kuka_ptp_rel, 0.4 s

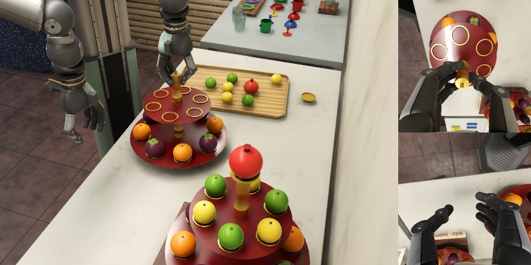R joints 99 55 -123 120 -65 -8 28, 419 -285 984, -1 0 -100, -54 84 1, 44, tips 0 -31 145, 23 29 146, 0 30 146, -23 29 146. L joints 112 5 -122 111 -55 10 44, 426 -1 1048, 0 0 -100, 86 51 0, 19, tips 0 15 143, 23 -10 144, 0 -22 147, -23 -10 144. Torso joints 885. Base. Camera 1198 -473 1585, -63 45 -63, 58 82 0

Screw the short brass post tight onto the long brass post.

R: PTP_REL {A1 0.23, A2 0.11, A3 0.06, A4 0.24, A5 -0.20, A6 0.11, A7 0.14}
R: GRIP(43.9)
L: PTP_REL {A1 4.60, A2 -3.51, A3 -4.88, A4 0.69, A5 6.79, A6 1.97, A7 -44.61}
L: GRIP(4.4)
SET_torso({t1 -1.6})
